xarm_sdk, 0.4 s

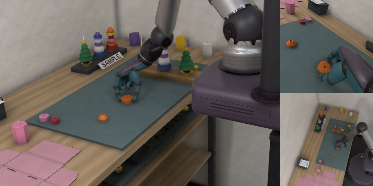R 484 -35 866, -7 26 -96, 97 25 0, 23, tips 15 20 124, 15 71 125, 6 43 72, -10 40 65, -21 39 58. Base. Camera -330 1080 1504, 51 -75 -41, -84 -54 -7
arm.set_servo_cartesian([484.5, -34.8, 865.7, -180.0, -15.7, 104.5])
arm.set_gripper_position(202)
arm.move_thumb(15.4, 19.6, 124.2)
arm.move_index(15.3, 71.4, 125.1)
arm.move_middle(6.3, 43.4, 72.4)
arm.move_ring(-9.8, 40.3, 64.5)
arm.move_little(-21.2, 38.9, 58.4)
base.move(0.0, 0.0, 0.0)

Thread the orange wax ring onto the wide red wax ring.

arm.set_servo_cartesian([484.4, -35.2, 869.2, -180.0, -15.7, 104.5])
arm.set_gripper_position(69)
arm.move_thumb(15.4, 28.6, 123.2)
arm.move_index(16.0, 63.1, 123.9)
arm.move_middle(6.4, 43.3, 68.1)
arm.move_ring(-9.7, 40.2, 60.2)
arm.move_little(-20.7, 38.9, 54.1)
base.move(-0.1, 0.0, 0.0)
